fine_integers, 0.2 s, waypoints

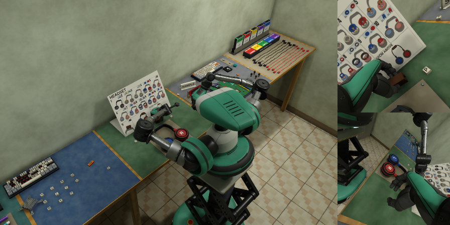R 380 -198 151, -1 -1 -100, 3 100 -1, 26, tips 15 26 124, 24 68 126, 6 67 126, -10 40 66, -21 39 60. L 577 -11 28, 7 -1 -100, -99 13 -7, 23, tips 15 -28 124, 24 -66 126, 6 -65 125, -10 -40 66, -21 -39 59. Base. Camera -488 874 1426, 53 -49 -70, -68 -73 0
38038,-19805,15054,-494,-31363,202,2620,1532,2618,12404,2415,6781,12559,626,6697,12553,-957,4021,6608,-2105,3927,5954,57745,-1118,2764,-20404,23273,-908,2275,1505,-2770,12443,2394,-6551,12553,610,-6539,12538,-979,-3994,6554,-2143,-3908,5921,0,0,0

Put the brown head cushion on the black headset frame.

38115,-19786,15087,-494,-31363,202,2661,1527,2630,12403,2380,6816,12544,623,6600,12459,-965,4036,6535,-2082,3930,5958,57770,-1194,2796,-20308,23380,-788,789,1505,-3470,12343,2294,-6251,12453,610,-6139,12438,-980,-3997,6291,-2043,-3908,5621,77,-19,5
